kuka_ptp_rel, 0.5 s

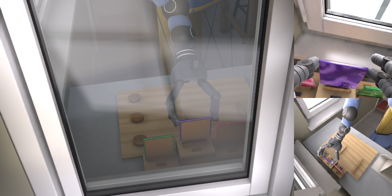R joints -30 127 -2 89 -23 -13 -129, 880 -879 205, 66 -44 -61, -49 -87 10, 95, tips 0 -56 178, 15 63 178, -15 58 179. Torso joints 566. Base. Camera 1498 -1491 957, -65 46 -61, 63 77 -9

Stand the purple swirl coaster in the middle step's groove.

PTP_REL {A1 -0.54, A2 -0.66, A3 -0.44, A4 0.88, A5 1.21, A6 -1.09, A7 -0.47}
GRIP(79.9)
